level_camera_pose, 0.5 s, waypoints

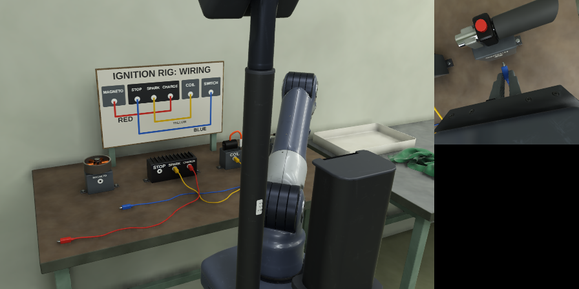R 298 627 1521, -15 94 32, 91 0 41, 12. Base. Camera 688, 1 37 93, 100 -2 0
R575657630485594532591500541012 B500500500

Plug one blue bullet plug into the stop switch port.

R571658635485594532591500542000
